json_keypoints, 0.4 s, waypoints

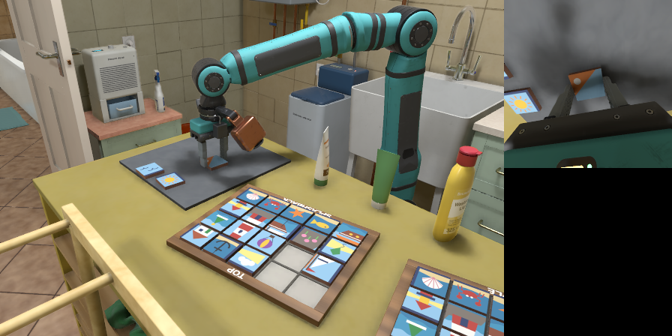R 607 -272 27, 0 0 -100, -100 5 0, 54. Camera 1180 494 507, -60 -64 -47, -73 68 1
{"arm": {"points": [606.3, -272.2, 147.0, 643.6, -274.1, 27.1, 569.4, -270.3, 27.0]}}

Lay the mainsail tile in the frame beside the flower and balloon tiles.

{"arm": {"points": [615.3, -243.7, 179.1, 646.9, -252.8, 59.1, 582.9, -236.2, 59.2]}}
